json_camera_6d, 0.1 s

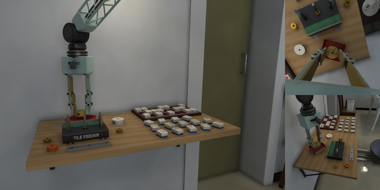R -289 63 976, 0 98 18, -99 -2 12, 55. Camera 312, 0 -98 -18
{"arm": {"position": [-0.289, 0.063, 0.976], "rotation": [-0.125, 0.177, -0.976, -0.992, -0.018, 0.124], "gripper": 0.055}}

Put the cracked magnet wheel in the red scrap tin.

{"arm": {"position": [-0.290, 0.069, 0.977], "rotation": [-0.124, 0.176, -0.976, -0.992, -0.017, 0.123], "gripper": 0.047}}
